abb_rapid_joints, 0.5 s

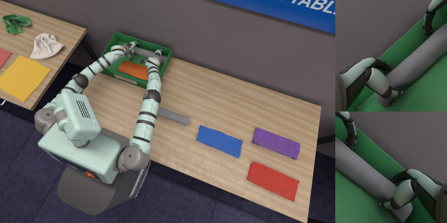R joints 107 15 -123 33 87 -26 81, 801 -30 31, 30 14 -94, 95 -1 31, 49, tips 13 9 104, 18 70 105, 3 70 105. L joints 76 27 -37 51 42 -51 52, 798 132 33, 31 -13 -94, -95 1 -32, 48, tips 13 -9 104, 18 -70 105, 4 -70 105. Torso joints 155. Base. Camera 85 -398 1122, 32 13 -94, 38 -93 0
T_ROB_R: MoveAbsJ [106.7,15.4,-122.9,33.0,87.2,-25.5,80.9], vmax, fine, tool0;
T_ROB_R: g_MoveTo 48.5;
T_ROB_R: Set_thumb [12.8,8.8,104.4];
T_ROB_R: Set_index [17.7,70.0,105.1];
T_ROB_R: Set_middle [3.2,69.8,105.2];
T_ROB_L: MoveAbsJ [76.2,26.9,-37.3,50.8,42.1,-51.0,51.7], vmax, fine, tool0;
T_ROB_L: g_MoveTo 48.4;
T_ROB_L: Set_thumb [12.8,-9.2,104.3];
T_ROB_L: Set_index [18.0,-70.3,104.9];
T_ROB_L: Set_middle [3.7,-70.2,105.1];
Set_torso [154.8];
Set_base [0.0,0.0,0.0];

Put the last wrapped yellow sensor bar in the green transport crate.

T_ROB_R: MoveAbsJ [106.7,15.5,-122.9,33.0,87.2,-25.5,80.9], vmax, fine, tool0;
T_ROB_R: g_MoveTo 50.3;
T_ROB_R: Set_thumb [12.7,7.6,104.6];
T_ROB_R: Set_index [17.7,71.0,105.4];
T_ROB_R: Set_middle [3.2,71.0,105.4];
T_ROB_L: MoveAbsJ [76.0,27.1,-37.2,51.5,42.1,-51.5,52.0], vmax, fine, tool0;
T_ROB_L: g_MoveTo 49.8;
T_ROB_L: Set_thumb [12.5,-7.8,104.3];
T_ROB_L: Set_index [17.9,-70.3,105.0];
T_ROB_L: Set_middle [3.8,-71.7,104.9];
Set_base [0.0,0.1,0.0];
